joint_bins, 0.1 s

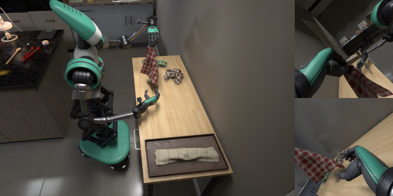R joints -10 18 2 111 100 -44 11, 438 -109 990, 8 100 0, 100 -8 0, 50, tips 15 14 124, 21 79 125, 4 79 125, -13 80 122, -28 82 109. L joints 65 31 -22 90 112 -93 -39, 453 89 1249, -5 -50 -87, 8 86 -50, 0, tips 16 -38 124, 21 -52 126, 5 -49 126, -13 -47 122, -28 -49 109. Torso joints 316. Base. Camera 301 -1056 1863, 8 71 -70, 99 -11 0

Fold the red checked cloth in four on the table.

128 128 128 128 128 128 128 132 128 128 128 128 128 128 128 128 128 128 128 128 128 128 128 128 128 128 128 128 128 128 0 128 128 128 128 128 128 128 128 128 128 128 128 128 128 128 128 128 128 128
